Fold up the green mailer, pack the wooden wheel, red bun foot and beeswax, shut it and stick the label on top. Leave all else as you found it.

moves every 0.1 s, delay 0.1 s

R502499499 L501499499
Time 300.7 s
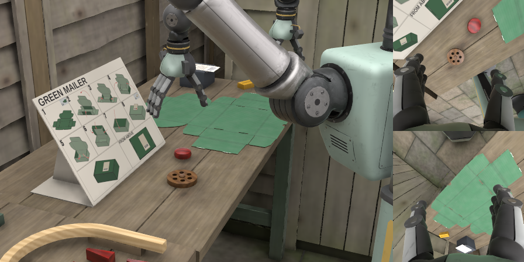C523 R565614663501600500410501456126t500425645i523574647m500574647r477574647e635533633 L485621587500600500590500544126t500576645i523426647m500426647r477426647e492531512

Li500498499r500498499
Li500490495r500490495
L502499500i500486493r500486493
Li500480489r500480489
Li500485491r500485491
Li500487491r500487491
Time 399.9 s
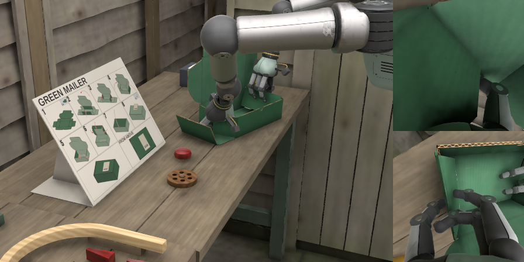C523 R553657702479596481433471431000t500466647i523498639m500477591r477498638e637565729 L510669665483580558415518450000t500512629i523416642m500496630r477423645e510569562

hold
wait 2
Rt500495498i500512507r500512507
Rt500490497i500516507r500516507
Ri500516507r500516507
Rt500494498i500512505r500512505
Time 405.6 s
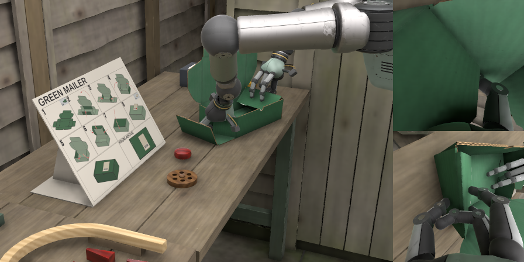C523 R556657705460583460442444441000t500474648i523527648m500476596r477527649e655572734 L511669665483580558415518451000t500513629i523416642m500496630r477423645e510569561

hold
hold
hold
hold
Ri500489499r500487498
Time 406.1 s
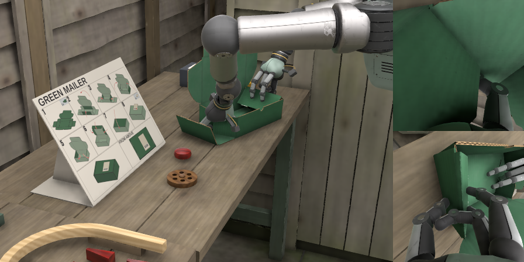C523 R556657704460583461442444440000t500473648i523523647m500476595r477523648e654572734 L511669665483580558415518450000t500513629i523416642m500496630r477423645e510569561

Ri500486497r500486497
hold
hold
hold
hold
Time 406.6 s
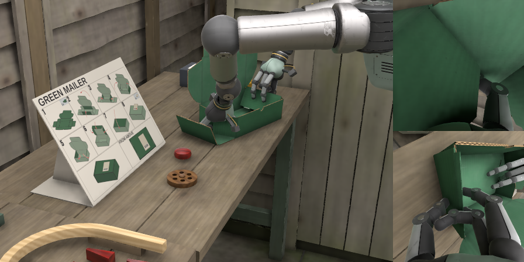C523 R555657704460583461442444440000t500473648i523513645m500476594r477513646e654572734 L511669665483580558415518450000t500513629i523416642m500496630r477423645e510569561

hold
hold
hold
Ri500485494r500484493
hold
hold
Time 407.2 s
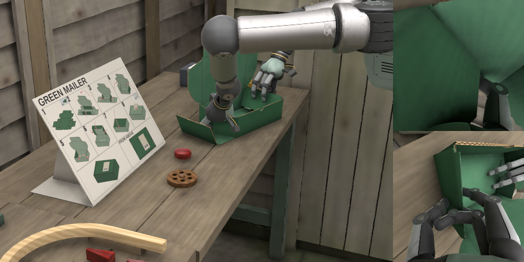C523 R555657704460583461442444440000t500472648i523509644m500476594r477509645e654572734 L511669665483580558415518450000t500512629i523416642m500496630r477423645e510569561

hold
R495517492
hold
hold
hold
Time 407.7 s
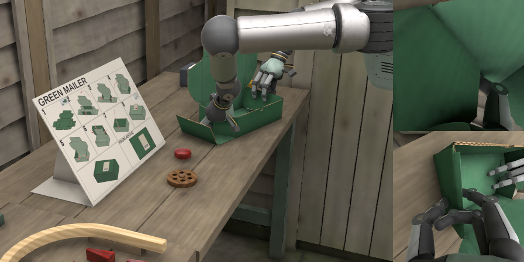C523 R555657704461583461442445440000t500471648i523506644m500476594r477506644e654572734 L511669665483580558415518450000t500512629i523416642m500496630r477423645e510569561

hold
hold
hold
hold
hold
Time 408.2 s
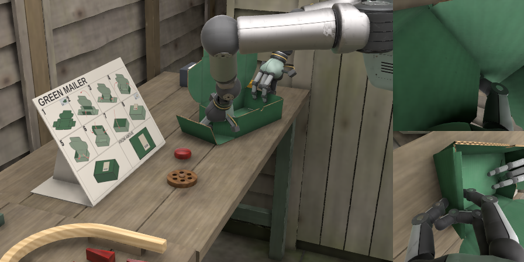C523 R555657704461583461442445440000t500471648i523504643m500476595r477504643e654572734 L511669665483580558415518450000t500512629i523416642m500496630r477423645e510569561

R496513492501499497500
R496511492504499495500
R495509492506500493500
R496508493507500492500
R496507492508500491500
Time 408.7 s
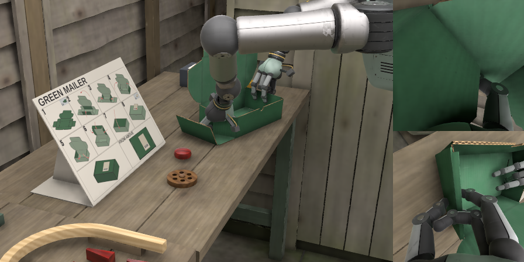C523 R555657704468589468438455436000t500472648i523502642m500474592r477502642e649570733 L511669665483580558415518450000t500512629i523416642m500496630r477423645e510569561

R496506492509500490500
R496506492509499490500
R496505493509499491500
R497505494506500493500
hold
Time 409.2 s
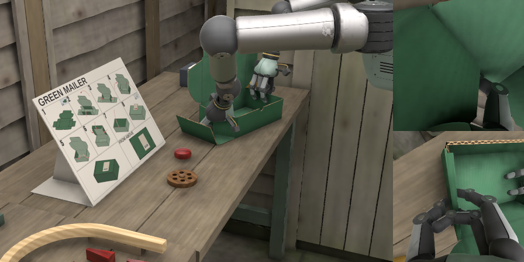C523 R555658704482597482433475431000t500473648i523501641m500473591r477501642e637565729 L511669665483580558415518450000t500512629i523416642m500496630r477423645e510569561

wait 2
Rt500506497r500498498
Ri500496498r500497497
Rt500509495i500495497r500495495
Rt500512493i500494497r500494495
Rt500514493i500493496r500493495
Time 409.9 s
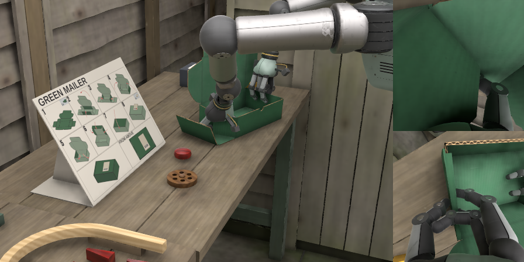C523 R555658704484597483432477431000t500475646i523500641m500473591r477500641e635564728 L511669665483580558415518450000t500512629i523416642m500496630r477423645e510569561

Rt500517492i500492496r500492495
hold
R498505495t500504501i500499500r500499501
Rt500512498i500499499r500498501
Rt500520493i500498498r500496501
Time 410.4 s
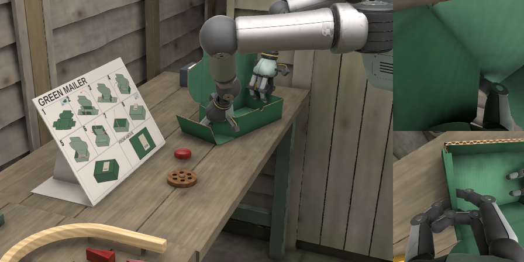C523 R555658704484597483432477431000t500476644i523500641m500473591r477500640e635564728 L511669665483580558415518450000t500512629i523416642m500496630r477423645e510569561

Rt500520493i500497497r500495499
Ri500495496r500493497
Ri500493495r500492494 L501513498503501503500t500495498i500504502m500507496
R498506495501499500500 L503507500498504498500t500498499i500501501m500503499
R498506496501499499500 L505500502493505493500t500501500i500499500m500501500
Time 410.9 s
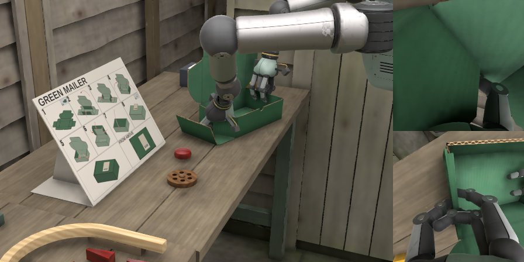C523 R555658704484597484432478431000t500479645i523502641m500474593r477502643e635564728 L511669665483580558415518450000t500512629i523416642m500496630r477423645e510569561

R499506496 L504497501487500489500i500499499m500500499e501485525
R500507496i500494499r500495496 L500495499481493487500t500501500m500500499
Ri500491498r500492494 L499492498479490488500t500501500m500499499
Ri500489496r500490493 L499489498479490490500t500503500i500498499m500497500r500498499
R501508497i500487494r500487492 L497490496481491493500t500507500i500493496m500491500r500490495
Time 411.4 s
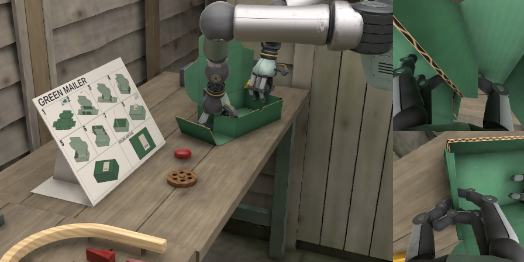C523 R555658704485598485432479430000t500480644i523503642m500475593r477503642e634564728 L512668665500594533422521441002t500514629i523417642m500494631r477423645e512562575

R501509497i500485491r500485491 L496490497484493495500t500509500i500489493m500488500r500486493
R501511497 L497491496488497498500t500511501i500488492m500487500r500483490
R501513497 L497491497491499500500t500511501i500490493m500487500r500485490
R501515497 L497493496494500502500t500510500i500492494m500489500r500489492
R501517497 L497496495497500502500t500506499i500494495r500493494
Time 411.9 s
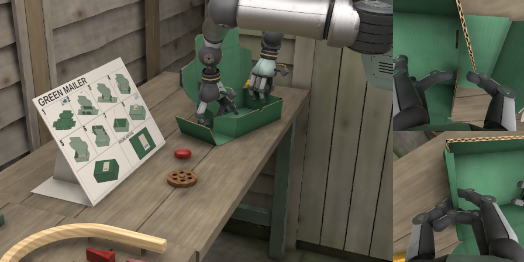C523 R554658703485598485432479430000t500479644i523501642m500474593r477502642e634564728 L510662663505600507430509429028t500525630i523404634m500480631r477405635e517557591

R501519497 L503499489t500503499
R501521497i500497498r500495498 L511501484t500500499r500498498
Ri500495496r500494497 L521502487501500499500t500499500e496498488
Ri500494495r500492496e497508498 L528503495503500497500e497500490
Ri500491494r500489494 L524501509506500494500
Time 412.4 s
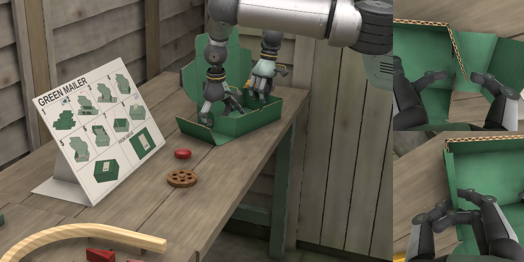C523 R554658703485598486432480430000t500479644i523502641m500475591r477502642e633564728 L515661657504600505430506429040t500530628i523398629m500472631r477398629e515555588

Ri500489494r500487492 L516498521508500491500
Ri500487494r500485491 L514497524509500490500
L515497520508500492500
L507495509505500495500
L497493498
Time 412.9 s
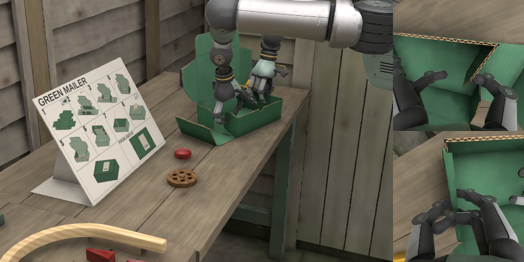C523 R554658703485598486432480429000t500477644i523500640m500474589r477500641e633563727 L526660665517597518432525431040t500530629i523398629m500472631r477397629e514559585

L489490489
L486488484
L489491488
hold
hold
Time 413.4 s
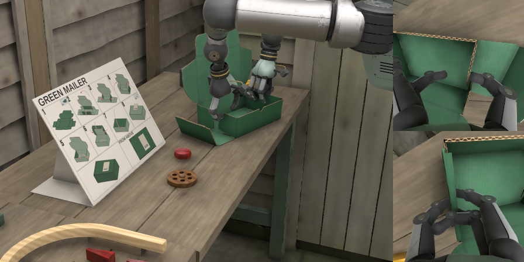C523 R554658703485598486432479430000t500477644i523500640m500474589r477500641e633564727 L522655661519596520433528431040t500530629i523398629m500472631r477397629e512556578

hold
hold
hold
L498502501
hold
hold
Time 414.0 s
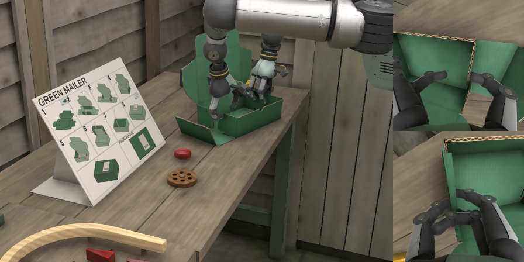C523 R554658703485598486432479430000t500477644i523500640m500474589r477500641e633564727 L522655661519596520433528431040t500530629i523398629m500472631r477397629e512556578

hold
R501520497502500497500
R501521497505500494500
R501521497506500493500i500499500r500499500
R502521498505500493500r500498499
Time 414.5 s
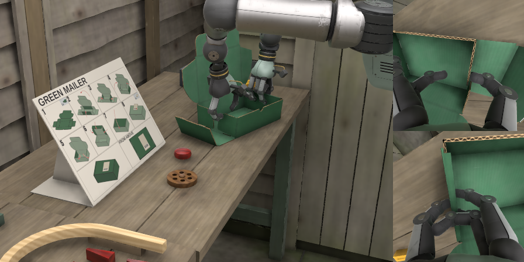C523 R554659703489599491431486429000t500478644i523500641m500474588r477501641e630563726 L522655661519596520433528431040t500530629i523398629m500472631r477397629e512557578

R502521498503500495500i500497499r500496498
Ri500493497r500492496
Ri500490496r500488494
Ri500487494r500487493
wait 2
R502518497i500496498r500495498 L482490490502500498500
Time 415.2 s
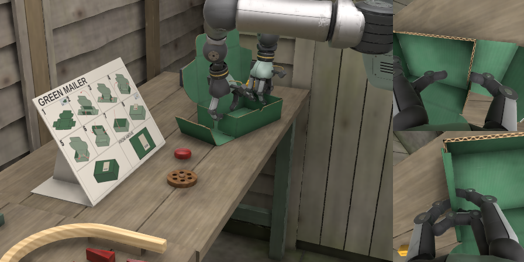C523 R554659704493600494431491428000t500480643i523502642m500475588r477503642e626562724 L522655661519596520433528431040t500530629i523398629m500472631r477397629e512557578

R502515497i500494497r500493497 L464481480504500496500e495489471
R502512497i500491495r500490496 L456485471505500495500e495491466
R501510497501500498500i500488493r500487494 L458494467505500494500e496499468
Ri500485491 L459501467506500494500e497505472
Rr500486492 L464509470505500495500e498509482
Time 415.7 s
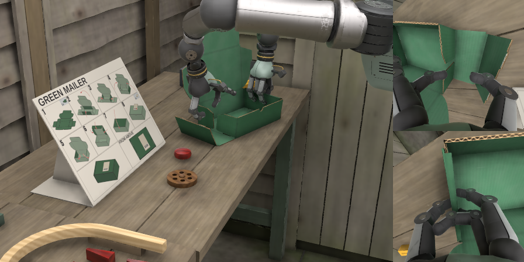C523 R554659704494600495431492429000t500480643i523503642m500475588r477503642e626562724 L505650650526593526435537434039t500530629i523398629m500472631r477397629e510554564

L481527484503500497500e499516498
R502510498 L497541499
L503530504
hold
L502500501
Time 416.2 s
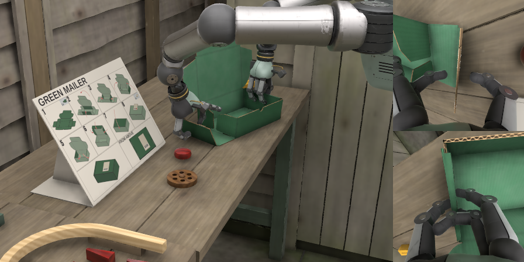C523 R554659704494600495431492428000t500480643i523502642m500475588r477502642e626561724 L496663643531590531437544436039t500530629i523398629m500472631r477398629e510562562

hold
hold
L500500500
hold
L501499500
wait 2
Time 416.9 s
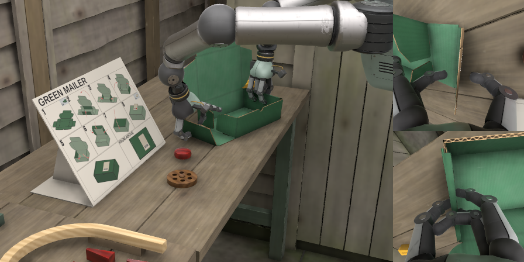C523 R554659704494600495431492428000t500480643i523502642m500475589r477502642e626561724 L496663643530590531437543436039t500530629i523398629m500472631r477398629e510562562

L500500500
hold
Lt500496500m500504500
Lt500495500m500505500
Lm500505500
Lt500496500m500505500
Lm500505500
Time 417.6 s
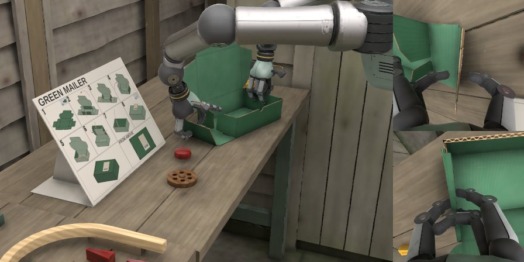C523 R554659704494600495431492428000t500480643i523502642m500475589r477502642e626561724 L496663643530590531437543436031t500526629i523398629m500477631r477398629e510562562

Lt500497500m500505500
Lt500497500m500505500
Lt500497500m500505500
Lt500496500m500505500
Lt500496500m500505500
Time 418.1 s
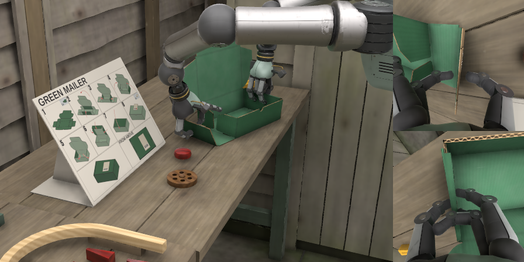C523 R554659704494600495431492428000t500480643i523502642m500475589r477502642e626561724 L496663643530590531437543436020t500522629i523398629m500484631r477398629e510562562

Lt500496500m500505500
Lt500496500m500505500
Lt500495500m500505500
Lt500495499m500505500
Lt500495499m500505500
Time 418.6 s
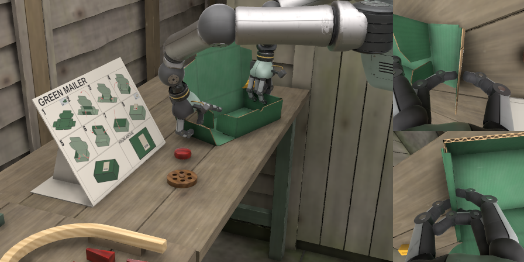C523 R554659704494600495431492428000t500480643i523502642m500475589r477502642e626561724 L496663643530590531437543436007t500516630i523398629m500491631r477398629e510562562

Lt500495499m500504500
Lt500495500
Lt500500499m500501499
Lt500496496i500503502m500510493r500503503
Lt500491493i500505504m500518487r500505505
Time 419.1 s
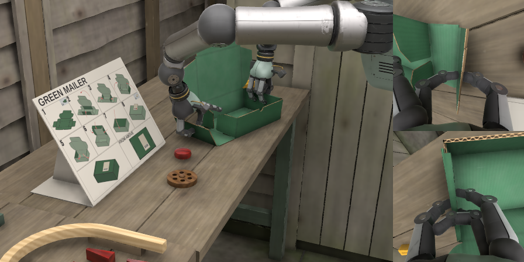C523 R554659704494600495431492428000t500480643i523502642m500475589r477502642e626561724 L496663643530590531437543436000t500512629i523398629m500494631r477398629e510562562

Lt500487491i500506505m500522483r500506505
Li500506505m500521484r500506505
Lt500486492i500506505m500522484r500506505
L499500499500500500500t500487492i500507505r500507505
Li500507504m500522483r500507505
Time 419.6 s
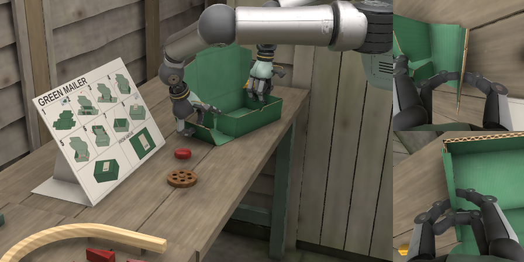C523 R554659704494600495431492428000t500480643i523502642m500475589r477502642e626561724 L496663643531590531437544436000t500511628i523406636m500496630r477405636e510562562

Li500507504
Li500507504r500505503
L501497501501500499500i500507504
L504491504502500498500
L507485506503500498500i500506503r500503502
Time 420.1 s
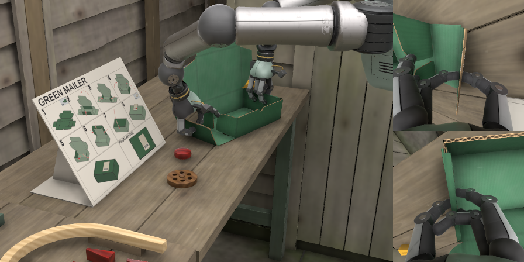C523 R554659704494600495431492428000t500480643i523502642m500475589r477502642e626561724 L497662644532589533438546436000t500511628i523417642m500496631r477414641e510562562

L509481509503500497500
L512479512
L516477516500501500500i500502501m500523481r500500499
L520478520496501505500
L523480523491500509500m500524478r500500499
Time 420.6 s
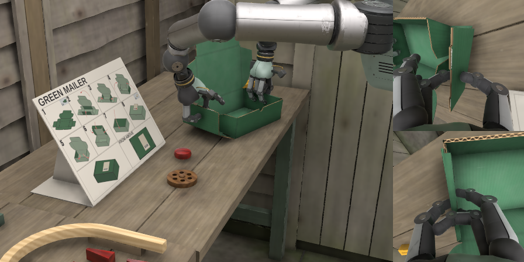C523 R554659703494600495431492428000t500480643i523502642m500475588r477502642e626561724 L502651649532588534438547437000t500512628i523422645m500494633r477417643e510558560

L526485526486500513500r500504502
L528491527483501516500t500487493r500506503e513476560
L529496528481501519500
L528501528479500520500t500488495m500527476
L525505525481500518500
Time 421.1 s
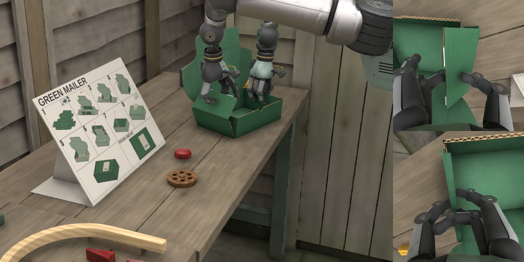C523 R554659703494600495431492428000t500480643i523502642m500475589r477502642e626562724 L514645662504600505430507429001t500511626i523422645m500492634r477421645e515547585

L520507519487500513500
L513507512493500507500
Lt500488496m500527474
L504502502500501500500
hold
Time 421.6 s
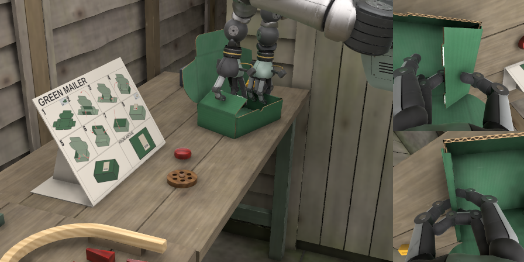C523 R554659704494600495431492428000t500480643i523502642m500475589r477503642e626562723 L521647668487598487432482429002t500512627i523422645m500492634r477422645e529546610

Lt500488496m500528472
hold
L499499497505500495500t500494499m500517488
L493494491511500488500t500499500m500501500
L485491482515501485500t500501500m500499500
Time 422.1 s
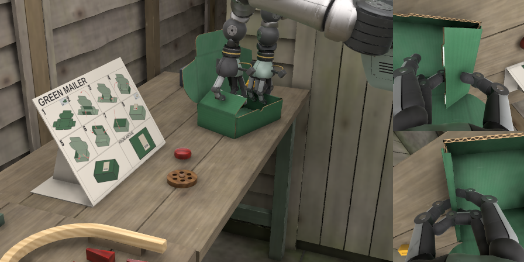C523 R554659704494600495431492428000t500480643i523502642m500475589r477503642e626562724 L520646668491599491431488429002t500512627i523422645m500492635r477422645e528545608

L477491475515501485500e469500435
L473489472514500486500t500502500
L473487471513500488500t500502500m500499500
L470495468515500486500t500505500i500498499m500495499r500498499
L464509463519500480500t500509501i500488493m500490498r500487493
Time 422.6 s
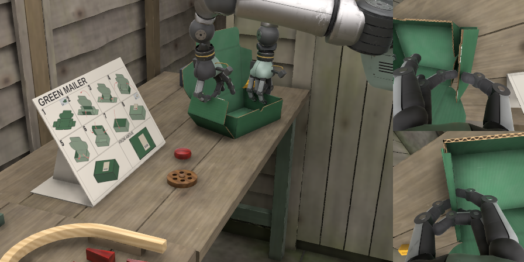C523 R554659704494600495431492428000t500480643i523502642m500475589r477503642e626561724 L507640654517597518432525431006t500514627i523422645m500491635r477422645e513546575

L469515468517500482500t500512502i500486492m500488497r500484491
L484509484509499491500t500514502i500486492m500488497r500484490
Lt500514503i500489493m500489498r500487491
Lt500513505i500491493m500490499r500491493
Lt500508503i500492493r500494495
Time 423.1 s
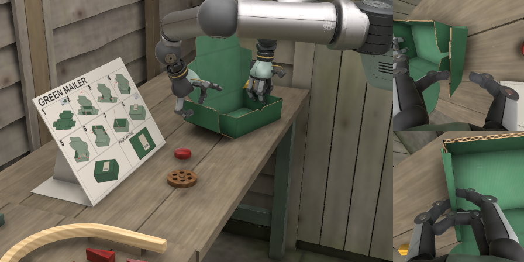C523 R554659703494600495431492428000t500480643i523502642m500475589r477502642e626561724 L497644644535586536440550438038t500530630i523405635m500475631r477402633e510555556

Lt500503501i500494495
Lt500501505i500495496m500507503r500497497
Lt500484503m500507503r500498498
Lt500483502m500511498
Lt500480500m500514494
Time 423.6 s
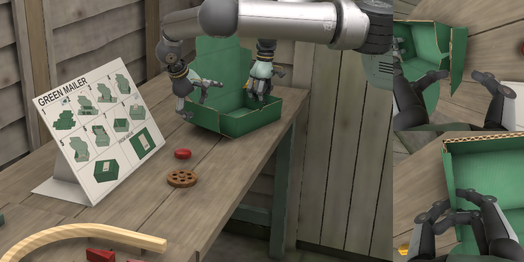C523 R554659703494600495431492428000t500480643i523502642m500475589r477502642e626561723 L497644644535587536440550438036t500530635i523397628m500476633r477397628e510555556

Lm500514493
Lt500492500m500513493
Lm500512492
Lt500498501m500511492
Lt500500502m500511491
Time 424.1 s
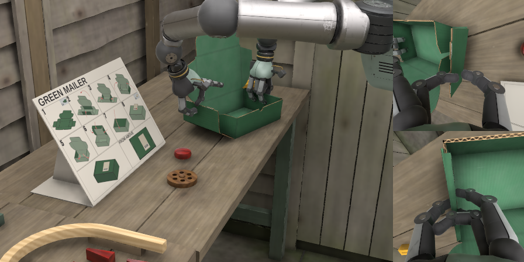C523 R554659703494600495431492428000t500480643i523502642m500475589r477502642e626561723 L497644644535587536440550438001t500514636i523396628m500495622r477396628e510555556

Lt500501502m500510490
Lt500502502m500509490
Lt500502502m500508491
Lt500501502m500508493
L500502499501500499500m500507494
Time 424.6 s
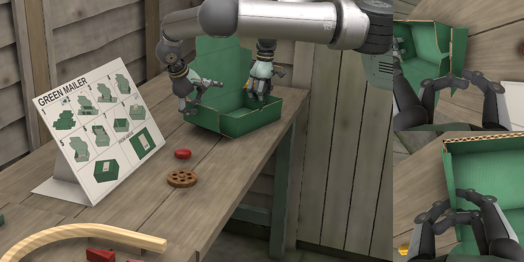C523 R554659703494600495431492428000t500480643i523502642m500475589r477502642e626561723 L497644644535587536440550438000t500516639i523396628m500509609r477396628e510555556

L496514495507500493500m500507494
L493527493514500487500t500500501m500507494
L498530499516500485500m500507494
L508525508516500485500m500505495
L516514515515500486500
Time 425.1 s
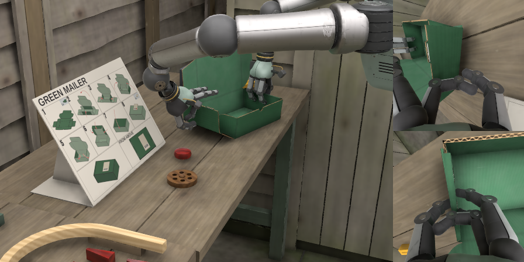C523 R554659703494600495430493428000t500480643i523502642m500475589r477502642e626561723 L497654644550570551451571450000t500516640i523396628m500520600r477396628e510566555

L519504518514500487500
L519495519512500489500
L521493521511500490500t500501499
L523494522509500491500t500505499
L521495520506500493500t500511500
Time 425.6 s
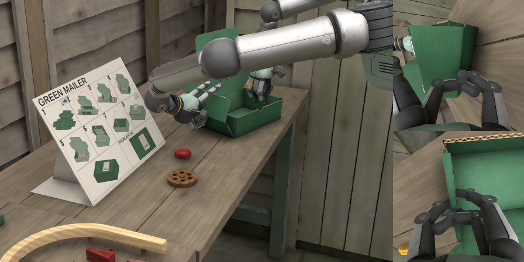C523 R554659703494600495431492428000t500480643i523502642m500475589r477502642e626561723 L506653653563544565469590469000t500507633i523396628m500521598r477396628e512580555

L517494517504500495500t500513500
L512495513503500497500t500512500
L507498507t500508502
L503499502t500500503
Lt500496503
